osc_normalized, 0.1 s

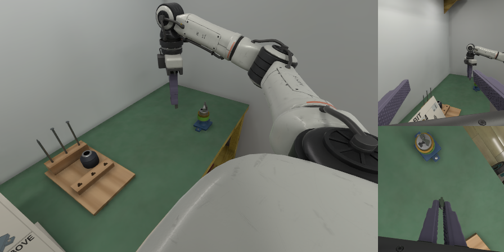R 465 -527 185, 1 1 -100, -68 73 0, 10. L 381 177 472, 45 -89 -7, -88 -46 11, 128. Base. Head -58 38. Camera 116 -73 514, 42 -66 -62, -85 -53 0

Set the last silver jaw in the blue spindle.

[-0.044, -0.166, 0.000, 0.005, -0.002, -0.239, 1.00, 0.000, 0.000, 0.000, 0.000, 0.000, 0.000, -1.00, 0.000, 0.000, 0.000, 0.000, 0.000]
